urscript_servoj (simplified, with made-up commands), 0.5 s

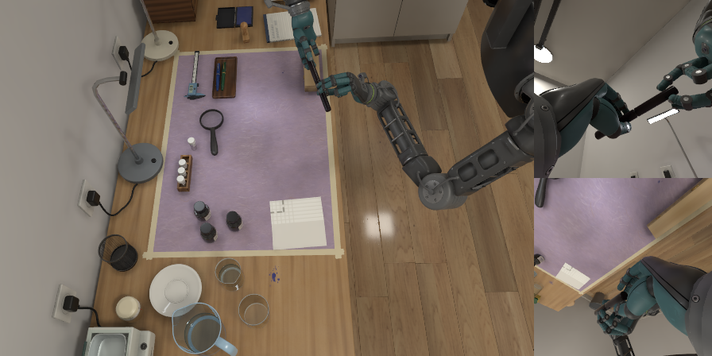R joints 72 38 -65 77 116 -89 118, 561 -84 267, -25 95 -15, -9 -18 -98, 26, tips 15 26 124, 24 67 125, 7 67 125, -10 40 65. L joints 32 13 -73 97 -91 -90 98, 532 11 251, 97 22 -1, 3 -18 -98, 12, tips 15 -32 124, 23 -59 126, 6 -59 125, -10 -43 56. Torso joints 375. Base. Camera 624 814 1243, 6 -47 -88, -100 0 -7
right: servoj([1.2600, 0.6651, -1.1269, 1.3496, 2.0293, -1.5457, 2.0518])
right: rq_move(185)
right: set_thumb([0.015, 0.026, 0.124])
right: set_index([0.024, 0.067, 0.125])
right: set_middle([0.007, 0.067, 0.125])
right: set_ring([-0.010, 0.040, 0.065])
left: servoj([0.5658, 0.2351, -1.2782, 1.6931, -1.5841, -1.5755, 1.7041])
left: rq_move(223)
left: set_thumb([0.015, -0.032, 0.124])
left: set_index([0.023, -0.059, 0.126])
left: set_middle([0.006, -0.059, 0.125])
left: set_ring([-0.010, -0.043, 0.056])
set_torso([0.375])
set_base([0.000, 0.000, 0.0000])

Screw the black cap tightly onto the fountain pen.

right: servoj([1.0196, 0.8464, -0.9644, 1.6732, 1.8510, -1.0514, 1.5132])
right: rq_move(159)
right: set_thumb([0.015, 0.021, 0.124])
right: set_index([0.024, 0.072, 0.125])
right: set_middle([0.007, 0.072, 0.125])
right: set_ring([-0.010, 0.040, 0.066])
left: servoj([0.5662, 0.2359, -1.2777, 1.6935, -1.5838, -1.5751, 1.7042])
left: rq_move(254)
left: set_thumb([0.016, -0.046, 0.120])
left: set_index([0.022, -0.050, 0.123])
left: set_middle([0.006, -0.054, 0.123])
set_base([0.000, 0.000, -0.0001])
